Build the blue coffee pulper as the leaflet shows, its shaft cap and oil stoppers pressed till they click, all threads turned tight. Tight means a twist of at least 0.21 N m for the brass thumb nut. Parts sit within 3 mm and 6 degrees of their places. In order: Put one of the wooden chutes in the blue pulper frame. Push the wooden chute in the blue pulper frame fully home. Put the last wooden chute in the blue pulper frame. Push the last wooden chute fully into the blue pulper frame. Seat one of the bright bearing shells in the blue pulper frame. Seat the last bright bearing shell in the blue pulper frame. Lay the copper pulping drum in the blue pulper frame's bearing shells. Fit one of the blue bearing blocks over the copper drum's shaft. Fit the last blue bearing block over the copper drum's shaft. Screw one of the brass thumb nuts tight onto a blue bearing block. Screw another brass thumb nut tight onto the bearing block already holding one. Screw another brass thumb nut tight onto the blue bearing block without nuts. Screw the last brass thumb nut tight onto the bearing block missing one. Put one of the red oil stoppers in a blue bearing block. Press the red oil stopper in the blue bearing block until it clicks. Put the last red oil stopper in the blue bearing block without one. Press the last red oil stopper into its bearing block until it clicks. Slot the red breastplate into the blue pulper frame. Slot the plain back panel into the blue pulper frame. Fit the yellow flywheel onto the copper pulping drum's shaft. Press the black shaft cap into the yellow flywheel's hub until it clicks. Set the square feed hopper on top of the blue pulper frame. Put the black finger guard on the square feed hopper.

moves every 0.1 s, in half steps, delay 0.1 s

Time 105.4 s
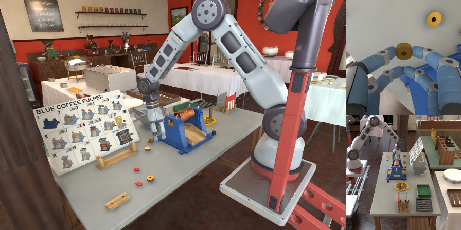C522 R480610462512599488470515594021t519483647i518520646m482507643r482493643e533483438

R505466519493420518500t500507497i500490497m500501500r500499500
R508466519495418519500t500505498i500492498m500504501r500496501
R508466522498418519500t500504498i500494498m500505501r500495501
R508468522498418519500m500505502r500495502
R505468522499418517500t500506498i500491497m500501500r500499500
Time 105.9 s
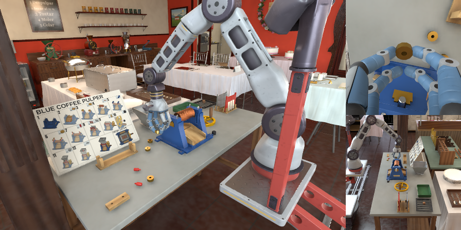C522 R481601467504599489414509551022t519483647i518521647m482510644r482490644e541478438

R507470523501418518500t500509497i500487496m500495498r500505498
R508468522503420518500t500512496i500483494m500490496r500510496
R510470526503420518500i500482493
R510470526505418517500i500482494
R509472528506418518500t500510496i500485495m500498499r500503499
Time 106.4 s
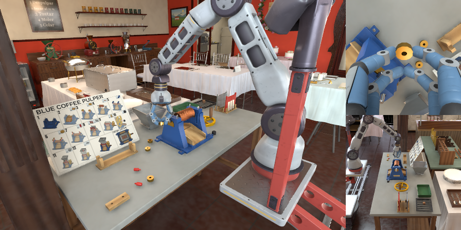C522 R483593473496599490402494483021t519483647i518520646m482506643r482494643e548474437

R510472526507418516500t500508497i500487496m500499500r500501500
R510474526509418518500i500489497m500501501r500499501
R510472529510418516500t500507498i500490497m500502501r500498501
R510472529512420517500t500506498i500491498m500503501r500497501
R509474530513420516500t500505498i500492498m500503501r500497501
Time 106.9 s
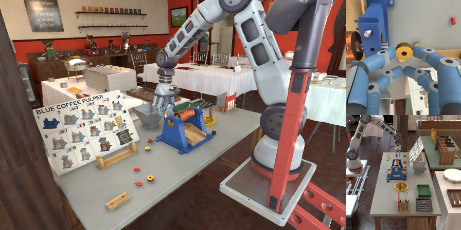C522 R485586480488599491439485423021t519483647i518520647m482508644r482492644e554472437

R509474528515420517500i500493498m500503501r500497501
R509474528515418517500t500504498m500503501r500497501
R510476526516422515500t500505498m500501500r500499500
R509482528517426514500t500507498i500489497m500498499r500502499
R506500521516442513500t500510497i500486495m500494498r500506498
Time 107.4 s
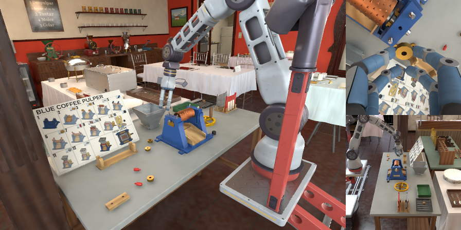C522 R487580487480597491504492400022t519482647i518521647m482511645r482489645e559470438

R504522514509464508500t500511496i500484494m500492497r500508497
R503530505503484503500m500495498r500505498
R502518501t500506498i500491497m500502501r500498501
Rt500504499i500494498m500505502r500495502
Rr500495502
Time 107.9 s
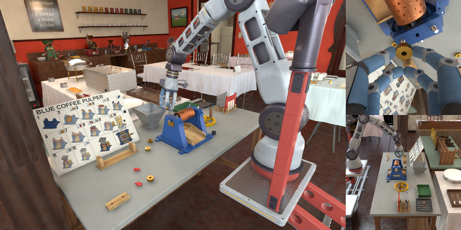C522 R488583490476597491533500406021t519483647i518520647m482507643r482493643e559471440

R500500500
hold
R497502500501500498500
R495502503502500494500
R495502503
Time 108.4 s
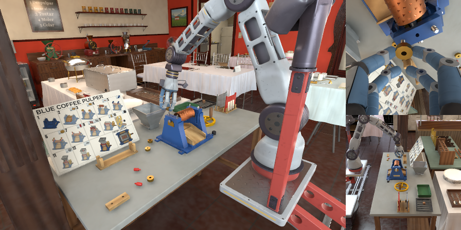C522 R488583490477597492533500406022t519482647i518520647m482511645r482488645e559471440

R499502502
R501506498
R500510500
R498512499
R500512500
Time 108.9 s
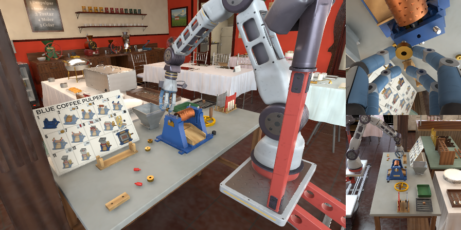C522 R487585491479597492533500406022t519482647i518520647m482511645r482488645e558472441

R500512500
R500512500
R500512500
R500512500
R500508500
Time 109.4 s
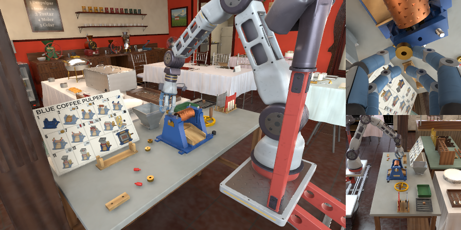C522 R487588490479597492533500406022t519482647i518521647m482511645r482488645e556472442

hold
hold
R500502503499546504500t500502499i500497499
R502502507499590507500t500501500i500499500
R504500508501606506500t500499500i500501500
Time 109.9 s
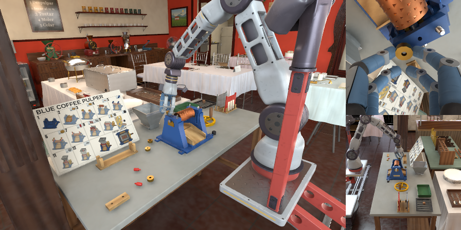C522 R487589491476597496514500401023t518482647i518521647m482511645r482488645e557472441

R504502508500598503500t500501500i500501500
R505500507502592501500
R505500507500588500500
R505500507500586500500i500499500
R505500507500586500500t500503499
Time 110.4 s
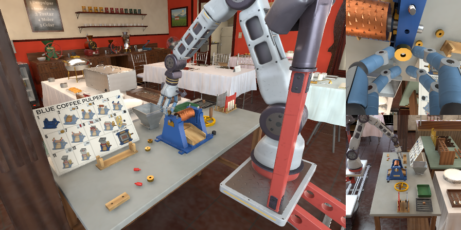C522 R488589494480597516438500422025t518480648i518522647m482511645r482488645e558470436

R506500505500588500500i500498500
R507500503500590500500t501503499i500498500
R509500502500596500500t501504499i500498500
R510500500500604500500i500498500
R511500499500612500500t500505498i500497500
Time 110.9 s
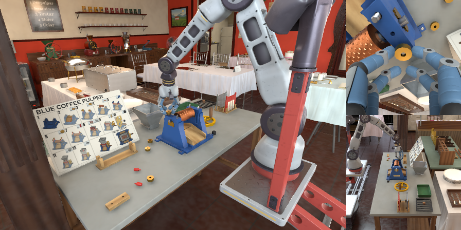C522 R491589495494597525402500480024t519480648i518521647m482511645r482488645e555471435

R513500497500618500500
R511502493498620499500t500505498
R509500492498620499500t500505498i500496499
R508500491498622499500
R506500489500622500500t500505498
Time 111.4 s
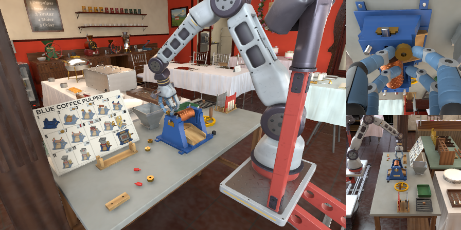C522 R495589494520597516437500578023t519481647i518521647m482511645r482488645e547475438

R503500487500622500500i500495499
R500500487498620499500t500506498
R499500489498620499500
R496500489498620499500i500494498
R494500488500622500500
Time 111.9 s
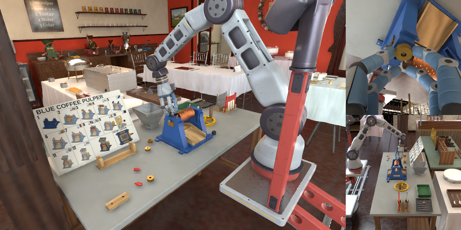C522 R495589490524597491536500593023t519481647i518520647m482511645r482488645e544479445

R492500491500622500500i500494498
R491500492500620500500t500506499i500493498
R489500494500620500500
R490500497500620500500
R488500498500620500500t500507498i500493498
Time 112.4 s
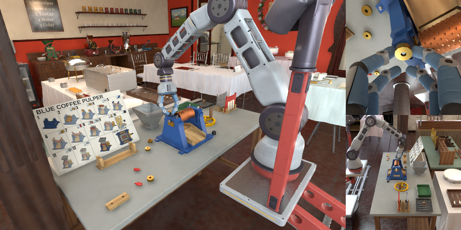C522 R492589487504597475599500516023t519481648i518520647m482511645r482488645e547479449

R489500501500620500500i500493498
R489500504500620500500i500492498
R493500505500592500500
R499500502500548500500
Rt500508497i500492497
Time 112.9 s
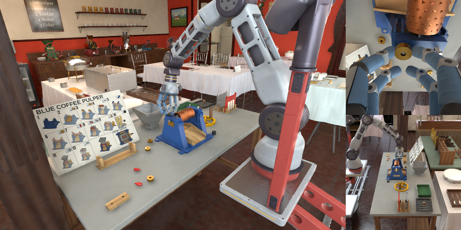C522 R489589489482597481573500431022t519481648i518520647m482511645r482488645e554475446

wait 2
Rt500507497i500494497m500502500r500498500
R501500498500492500500t500503497i500498498m500505500r500495500
R504496495500450500500t500501497i500501498m500510501r500490501
R508490493500404500500t500500497i500502498m500510501r500490501
R512488494500376500500t500500498i500503499m500508501
